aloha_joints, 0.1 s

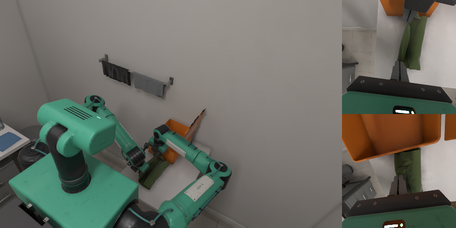R joints 80 18 -91 92 81 -78 79, 575 31 111, 2 15 -99, -8 -99 -15, 2. L joints 88 20 -107 126 -119 91 -77, 439 44 115, 35 12 -93, -8 -98 -16, 2. Torso joints 653. Base. Camera -138 -368 1063, 72 33 -61, 49 -87 10
[1.541, 0.345, -1.860, 2.197, -2.079, 1.581, -1.341, 0.02, 1.390, 0.307, -1.580, 1.609, 1.411, -1.363, 1.384, 0.02, 0.653, 0.000, 0.000, 0.000]

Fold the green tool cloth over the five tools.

[1.547, 0.255, -1.851, 2.141, -2.029, 1.634, -1.331, 0.03, 1.371, 0.384, -1.554, 1.663, 1.418, -1.327, 1.356, 0.02, 0.653, 0.000, 0.000, 0.000]
